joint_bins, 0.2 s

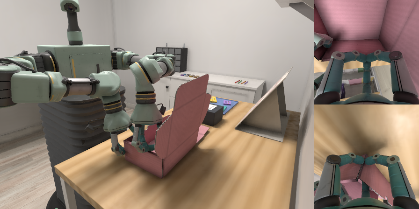R joints 93 33 -101 123 -138 96 127, 457 -115 26, 27 1 -96, -43 89 -11, 11, tips 0 -15 131, 6 1 131, -18 6 130. L joints 91 -2 -88 70 -126 96 76, 560 -116 73, 17 -15 -97, 83 56 6, 0, tips 0 7 128, 5 -4 128, -8 -3 128. Torso joints 263. Base. Camera 879 -479 396, -58 74 -33, 79 62 1

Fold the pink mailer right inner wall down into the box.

128 128 128 128 128 128 128 13 128 129 128 128 128 128 130 129 128 128 128 128 128 128 128 128 3 128 128 128 128 128 128 128 128 128 128 128 128 128
